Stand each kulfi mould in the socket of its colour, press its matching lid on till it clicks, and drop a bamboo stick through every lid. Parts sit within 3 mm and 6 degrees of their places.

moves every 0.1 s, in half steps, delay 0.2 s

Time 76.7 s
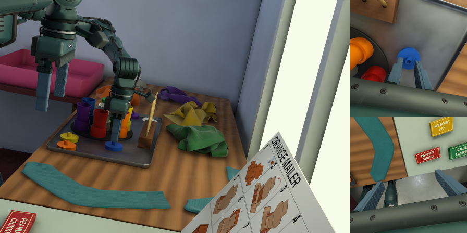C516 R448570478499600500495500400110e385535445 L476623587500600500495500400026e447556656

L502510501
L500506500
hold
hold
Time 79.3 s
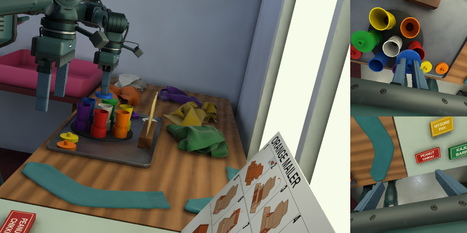C516 R448570478499600500495500400110e385535445 L458594616501600500495500400015e432542687

L459502570
L469504552
L480506533
L490508518
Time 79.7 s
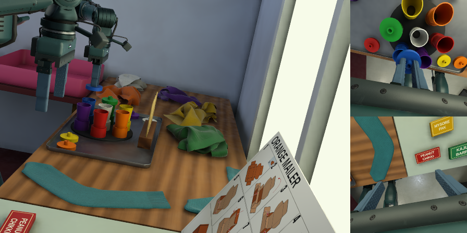C516 R448570478499600500495500400110e385535445 L449594631501600500495500400015e418541700

hold
L500500500
hold
hold
L499524502
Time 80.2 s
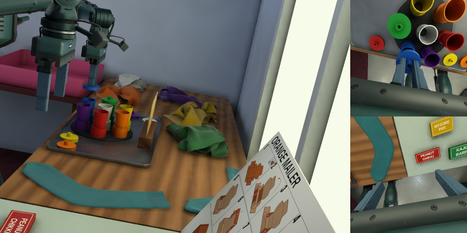C516 R448570478499600500495500400110e385535445 L448595633500600500495500400015e415541701

L499548502
L499550502
L500540500
L500530500
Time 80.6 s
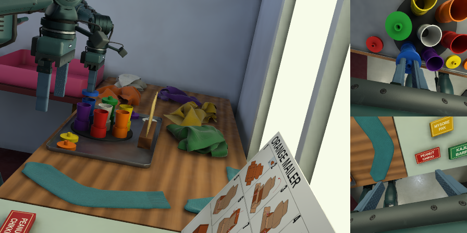C516 R448570478499600500495500400110e385535445 L448603633500600500495500400015e415544701

L500526500
L500522500
L500526500
L500528500
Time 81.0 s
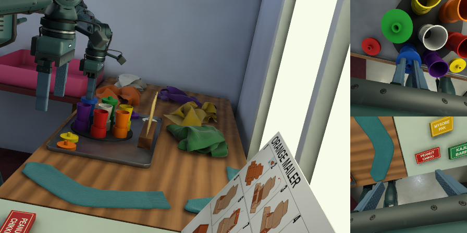C516 R447570478499600500495500400110e385535445 L448607633501600500495500400015e415545701

hold
hold
L500512500499500502511
L500498500
L498482499
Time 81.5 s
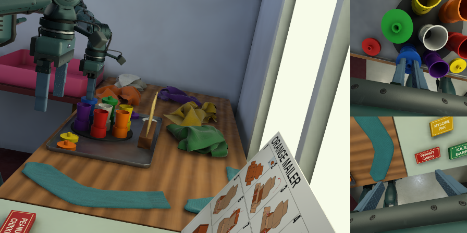C516 R447570478499600500495500400110e384535445 L448607633500600500495500400018e415545701

L497462497
L498446484
L497442466
L493470440e553486462
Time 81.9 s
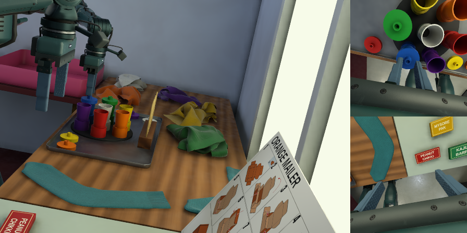C516 R447570478499600500495500400110e385535445 L448600632500600500495500400026e416543701

Re499496497 L489504419e569500445
L490524411
L489534413
L489542413
